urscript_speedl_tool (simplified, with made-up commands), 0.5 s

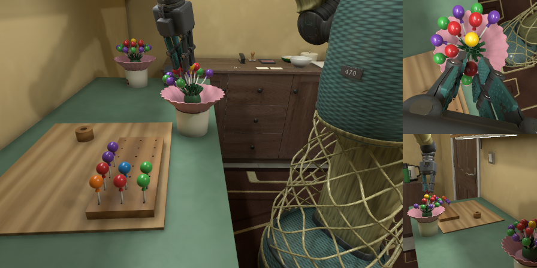R -47 144 702, 15 93 34, 88 3 -47, 20. Camera 380, 1 46 89, 100 -2 0

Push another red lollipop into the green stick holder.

speedl(in_tool([0.000, 0.002, 0.024, 0.00, 0.00, 0.00]), a=5)
rq_move(228)
